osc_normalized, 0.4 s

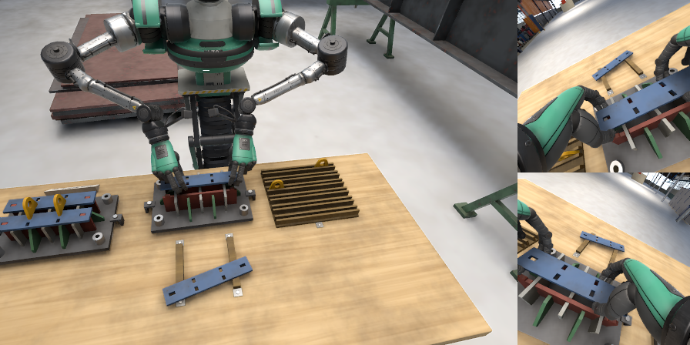R 479 -145 112, 1 25 -97, 100 1 1, 42, tips 15 17 125, 24 74 126, 6 75 125, -10 42 56, -22 41 52. L 477 13 112, 1 -25 -97, -100 -1 -1, 42, tips 15 -18 124, 24 -75 125, 7 -75 125, -10 -42 56, -22 -42 51. Base. Camera 1187 -68 794, -71 17 -68, 19 98 4

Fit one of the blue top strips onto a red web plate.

[-0.164, -0.011, -0.013, 0.000, 0.000, 0.000, 0.42, 0.000, 0.000, 0.000, 0.000, 0.000, 0.000, 0.000, 0.000, 0.000, 0.000, 0.000, 0.000, 0.000, 0.000, 0.000, -0.160, -0.014, -0.016, 0.001, 0.002, -0.008, 0.42, 0.000, 0.000, 0.000, 0.000, 0.000, 0.000, 0.000, 0.000, 0.000, 0.000, 0.000, 0.000, 0.000, 0.000, 0.000, 0.000, 0.000, 0.000]
